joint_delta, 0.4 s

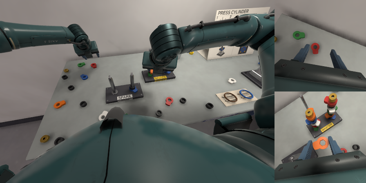R joints 102 41 -92 135 68 -102 -68, 406 -164 150, 53 -22 -82, -37 -93 1, 50. L joints 104 21 -121 70 -102 53 67, 683 167 85, 57 9 -82, 15 -99 0, 67. Torso joints 355. Base. Head -11 53. Camera 102 -15 424, 58 -12 -80, -20 -98 0

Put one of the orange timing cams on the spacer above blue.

R547321500393544538492490 L435531500358531458409500 T501 B500500500 E500499
